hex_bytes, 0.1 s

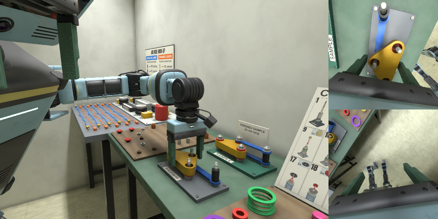R -139 7 226, 0 100 0, -10 0 -100, 110. L 65 275 556, 0 100 -1, -89 0 -45, 86. Base. Camera 317, 0 22 98, 100 1 0

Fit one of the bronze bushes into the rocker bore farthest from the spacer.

8008008008008008000008008007B38008008002D4800800800
